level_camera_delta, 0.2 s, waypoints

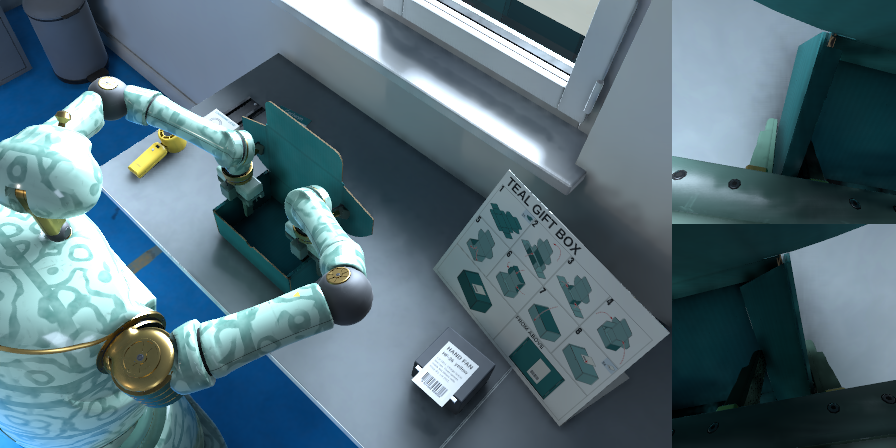R -58 1214 737, 1 100 -1, 71 -2 -70, 43. L -224 1228 902, -1 100 -1, 71 0 -71, 17. Base. Camera 1261, 0 82 57, 100 0 0

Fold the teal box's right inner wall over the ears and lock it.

R508512493500500501495 L501500501500500500507 B500500500
